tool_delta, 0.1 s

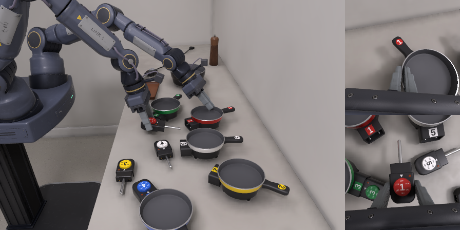R -92 447 782, 27 96 -2, -7 0 -100, 49. L 127 459 917, 60 76 -25, -36 -2 -93, 6. Camera 1335, -2 47 88, 100 4 0

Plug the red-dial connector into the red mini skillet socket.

R512496505508497473490 L496500504502499501494
